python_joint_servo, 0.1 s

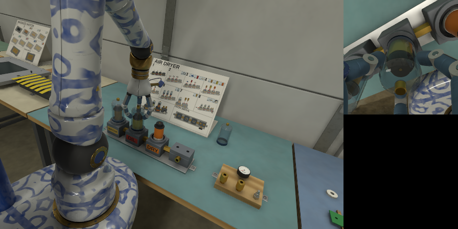R joints -2 1 13 125 0 54 163, 375 83 139, 0 1 -100, -85 -53 0, 44, tips 0 -30 146, 26 15 146, -26 15 146. Torso joints 508. Base. Camera -152 -301 510, 80 36 -48, 47 -87 13
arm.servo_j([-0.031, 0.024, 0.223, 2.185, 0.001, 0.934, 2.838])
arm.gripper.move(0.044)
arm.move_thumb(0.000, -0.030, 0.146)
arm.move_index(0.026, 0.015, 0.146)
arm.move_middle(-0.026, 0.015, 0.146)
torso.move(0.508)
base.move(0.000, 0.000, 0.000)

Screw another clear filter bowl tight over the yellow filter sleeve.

arm.servo_j([-0.031, 0.025, 0.221, 2.182, 0.001, 0.937, 2.873])
arm.gripper.move(0.030)
arm.move_thumb(0.000, -0.012, 0.139)
arm.move_index(0.001, 0.001, 0.134)
arm.move_middle(-0.004, 0.002, 0.135)
